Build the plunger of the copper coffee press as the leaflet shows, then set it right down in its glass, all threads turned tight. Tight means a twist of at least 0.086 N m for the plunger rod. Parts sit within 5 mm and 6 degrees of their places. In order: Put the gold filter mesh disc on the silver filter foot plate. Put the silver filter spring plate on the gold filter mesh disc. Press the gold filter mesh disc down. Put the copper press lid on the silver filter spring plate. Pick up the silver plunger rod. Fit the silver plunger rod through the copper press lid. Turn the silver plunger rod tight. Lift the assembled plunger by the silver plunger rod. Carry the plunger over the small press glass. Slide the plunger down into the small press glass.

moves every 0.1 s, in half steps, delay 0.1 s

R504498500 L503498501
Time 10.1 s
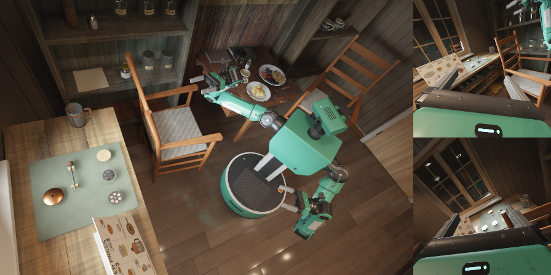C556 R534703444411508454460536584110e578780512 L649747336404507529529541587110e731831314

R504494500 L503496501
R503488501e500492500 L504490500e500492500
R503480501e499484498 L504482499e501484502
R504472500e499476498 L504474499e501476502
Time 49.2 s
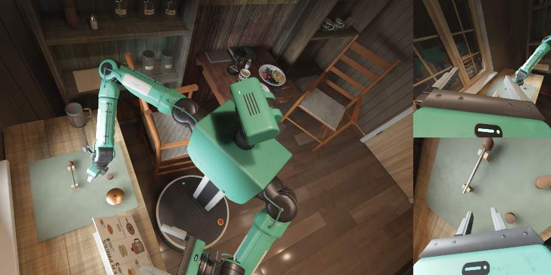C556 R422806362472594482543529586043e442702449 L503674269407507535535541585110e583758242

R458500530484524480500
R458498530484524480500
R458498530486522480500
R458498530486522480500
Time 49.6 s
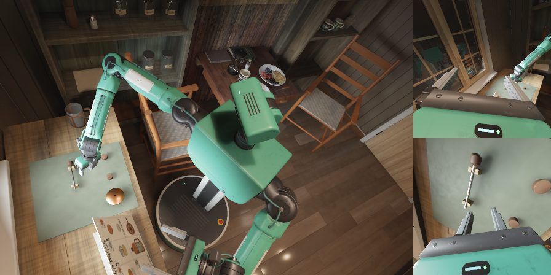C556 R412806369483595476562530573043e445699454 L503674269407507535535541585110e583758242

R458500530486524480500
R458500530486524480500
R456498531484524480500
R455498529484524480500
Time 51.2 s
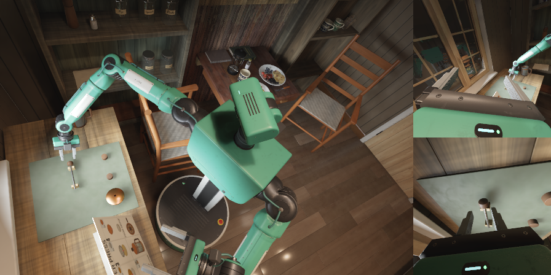C556 R388811384500591458590518539040e444700452 L503674269407507535535541585110e583758242

R505530492500500500496
R504534492
R504532492
R502528495
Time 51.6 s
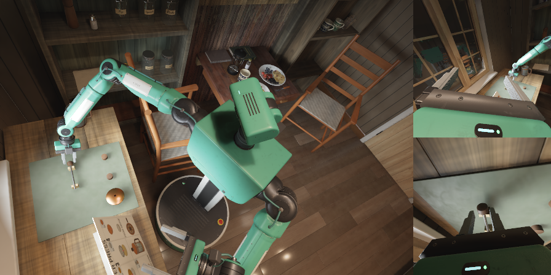C556 R389818383500591458590518539036e442704449 L503674269407507535535541585110e583758242

R502524495
R504520499
R504510499
hold
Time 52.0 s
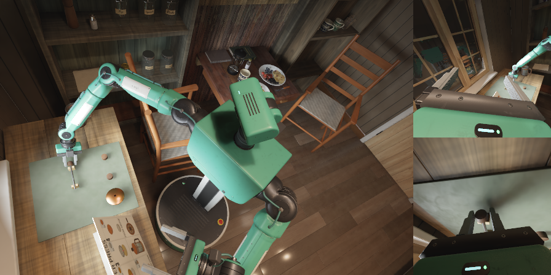C556 R389824382500591458590518539036e441708446 L503674269407507535535541585110e583758242

hold
R503496501500498500497
hold
hold
R502498499501500502497
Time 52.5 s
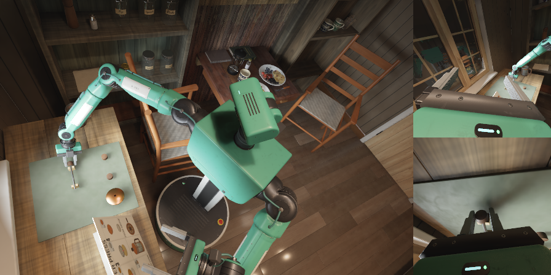C556 R389824382500591458590518540033e441708446 L503674269407507535535541585110e583758242

hold
R503498501500500500497
hold
R503496501500500500497
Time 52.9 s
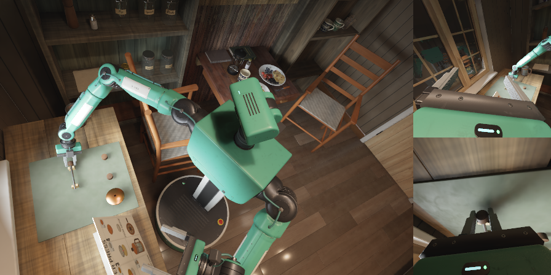C556 R389824382500591458590519540029e441708446 L503674269407507535535541585110e583758242

hold
R504496500500500500497
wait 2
R500486506509502501500
R497472516518504504500
R493458522526504507500
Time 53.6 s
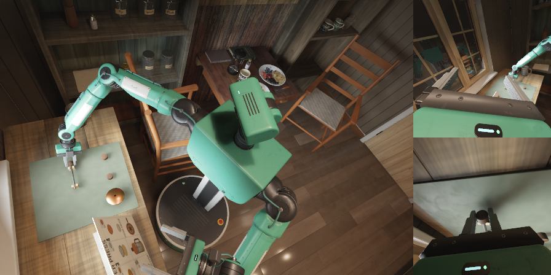C556 R388822383499593463590517540028e441705447 L503674269407507535535541585110e583758242

R493452526532506507500
R492452524534506507500
R494454517535506508500
R497458510538506510500
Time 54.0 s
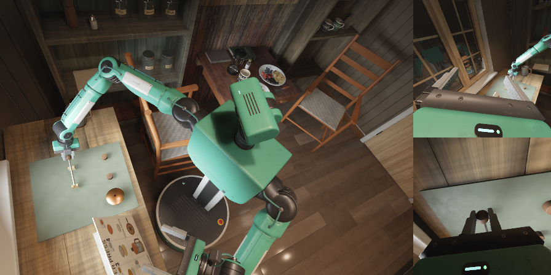C556 R387814388494598483591513541028e441701448 L503674269407507535535541585110e583758242

R502462499537504508500
R508466488535504508500
R512470481535502508500
R514472475538502510500
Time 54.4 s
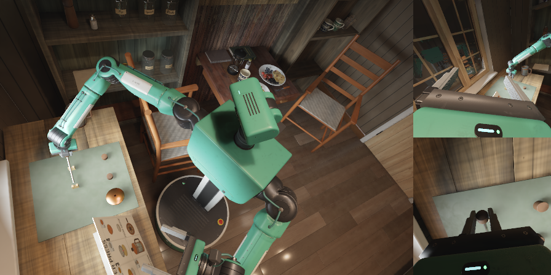C556 R387805387487598514591507540028e438700443 L503674269407507535535541585110e583758242

R517470470538502510500e472508440
R520468463532502507500e472506436
R523466458525502504500e477506443
R525468452502500495500e486496469
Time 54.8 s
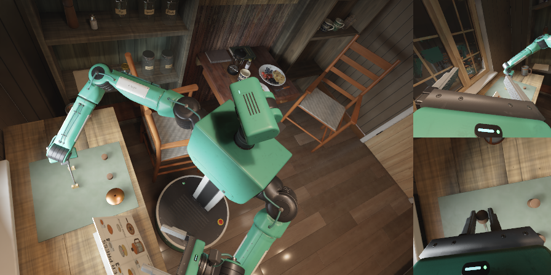C556 R390800381482591537591502541028e434701434 L503674269407507535535541585110e584758242

R526466448479500489500e499488503
R527468447467500485500
R531474444464500483500
R531480440465500485500
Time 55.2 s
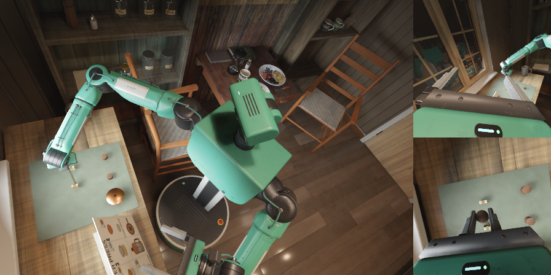C556 R395793369490596525591500540028e433699434 L503674269407507535535541585110e583758242

R528480438467498486500
R523464453474492488500
R519442472482484492500
R519426487492474495500
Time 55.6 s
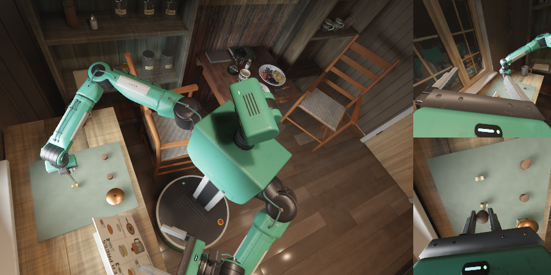C556 R400786357498600503590500544028e435698437 L503675269407507535535541585110e583758242

R523420494497468499500
R538442494500464500500
R553468489500462500500
R565486485502464499500
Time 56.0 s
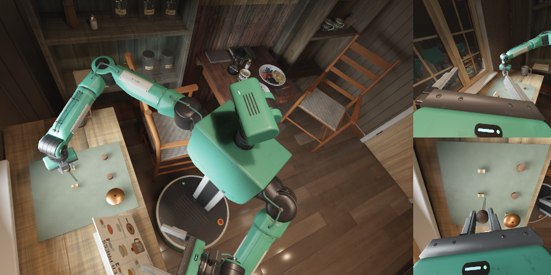C556 R407773355500600500576500565028e436695441 L503674269407507535535541585110e583758242

R568494483503464501500
R570496483500464500500e497498491
R573496484500464500500e495492493
R573498484500462500500e495498491
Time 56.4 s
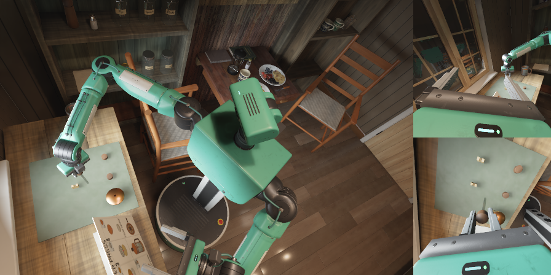C556 R421771351500600500555500583028e436694440 L503674269407507535535541585110e584758242

R573498484500462500500
R570498483500464500500
R570496483500464500500
R573496484500462500500
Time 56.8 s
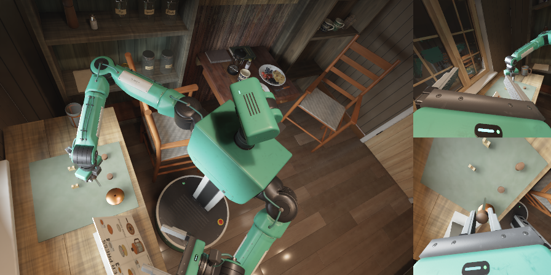C556 R437771347499600500529500596028e435696438 L503674269407507535535541585110e583758242

R573498484500462500500
R573500484502466499500
R568504483502468499500
R556508486500474500500
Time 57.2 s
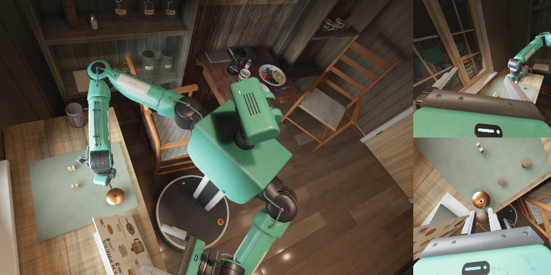C556 R452771344500600500502500600028e432698431 L503674269407507535535541585110e583758242

R541508491500484500500e490504474
R524502495500492500500e493496486
hold
R503498501
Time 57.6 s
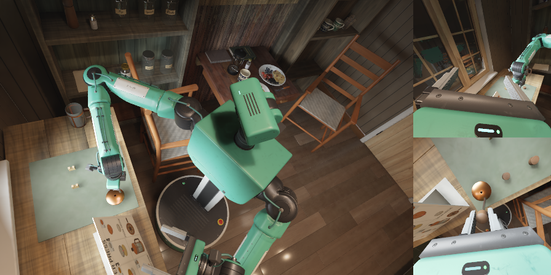C556 R459773342500600500490500600028e431698428 L503674269407507535535541585110e583758242

hold
hold
hold
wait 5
R489504498492500503500
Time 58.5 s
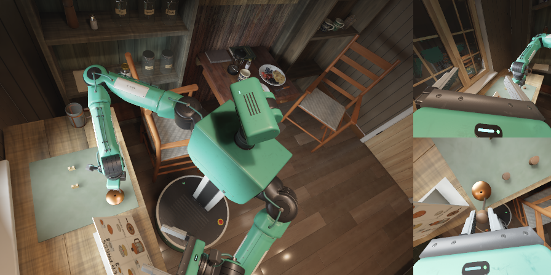C556 R459773342500600500491500600028e431698428 L503674269407507535535541585110e584758242

R477512496488500507500
R480514499489500506500
R489514498492500503500
R495514498
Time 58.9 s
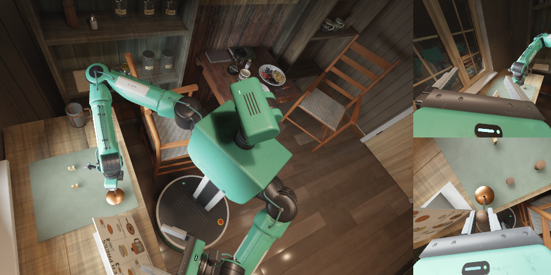C556 R454776341496600492491507599028e433699432 L503674269407507535535541585110e584758242

R500514500498500501500
R503514501
R503514501
R504514499
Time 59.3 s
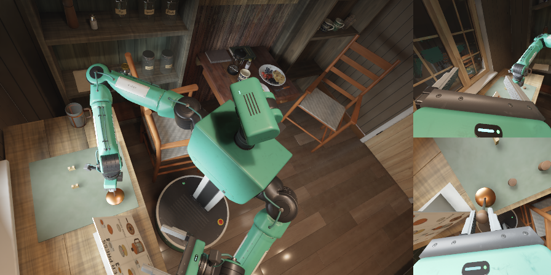C556 R454780341496600492491508599028e433700432 L503674269407507535535541585110e584758242

R504514499
R502512499
R503510501
R504506500504500499500
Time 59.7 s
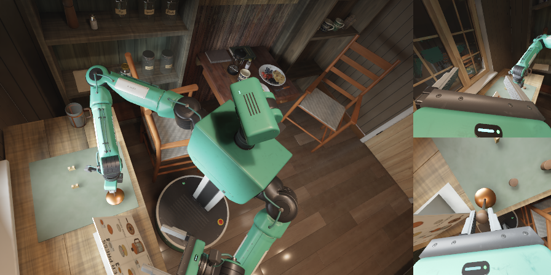C556 R454783341496600492491508599028e432701431 L503674269407507535535541585110e584758242

R504502500509500497500
R503504501511500496500
R503504503511500496500
hold
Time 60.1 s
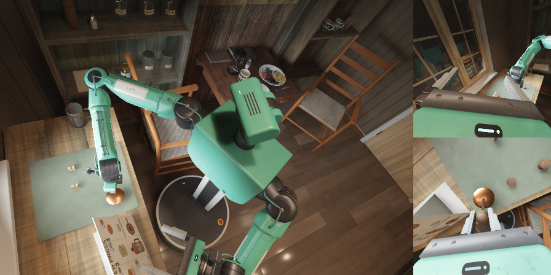C556 R454784341499600498491502600028e432701429 L503674269407507535535541585110e584758242

hold
hold
R503500501502500499492
hold
hold
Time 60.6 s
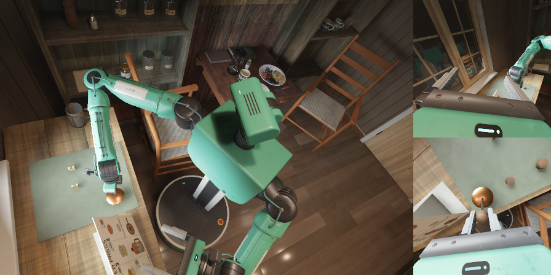C556 R454784341500600500491500600028e431702427 L503674269407507535535541585110e584758242

hold
R503500501498522501500
R503500501498560501500
R503500501499584498500
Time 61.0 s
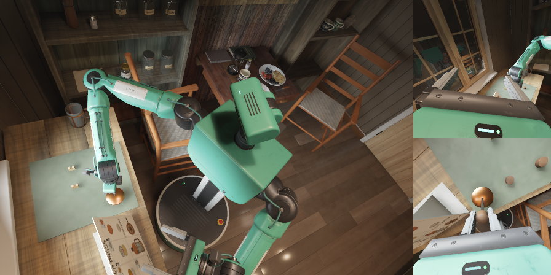C556 R454784341500600500504500600028e431702427 L503674269407507535535541585110e584758242

R503500501499592498500
R504500500500596500500
R504500500498596501500
R504502500497594499500
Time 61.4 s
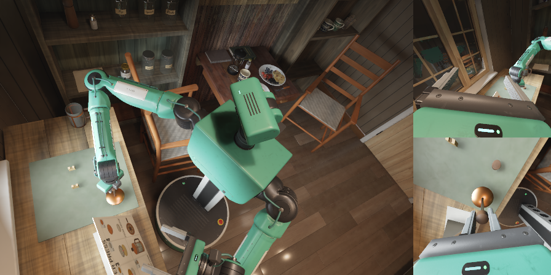C556 R454784341499600501567500574028e432705428 L503674269407507535535541585110e584758242

R504500499497594499500
R504500500499596498500
R504500500499596498500
R504502500499594498500
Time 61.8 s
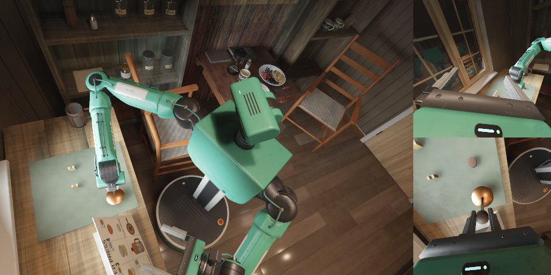C556 R455784341500600500599500512028e432707428 L503674269407507535535541585110e584758242

R504500500499592498500
R504500500499594498500
R504500500497594497500
R504500499497592497500
